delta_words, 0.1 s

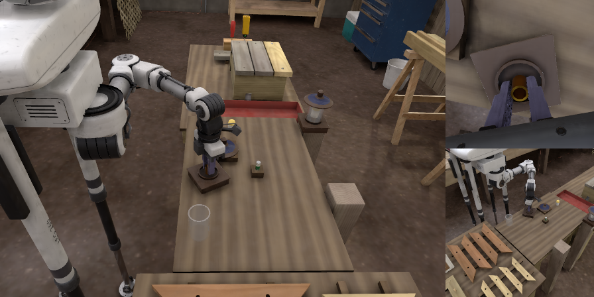R -13 668 726, 0 100 0, 51 0 -86, 20. Base. Camera 720, 3 63 78, 100 -5 0

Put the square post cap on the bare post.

R up 11 close 20 B500500500
